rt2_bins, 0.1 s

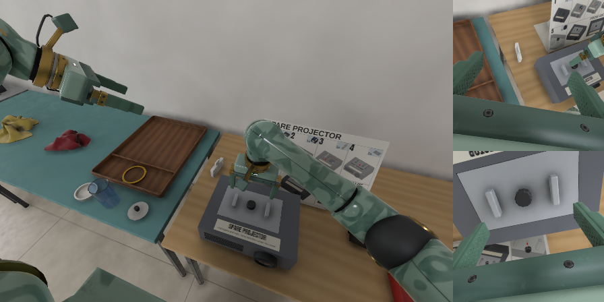R 451 62 198, 2 2 -100, -4 100 2, 110. L 418 377 458, 63 -41 -65, -54 -84 1, 110. Base. Camera 126 28 670, 67 24 -70, 34 -94 0

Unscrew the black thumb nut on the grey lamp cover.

0 128 127 128 128 128 128 0 128 128 128 128 128 128 0 128 128 128
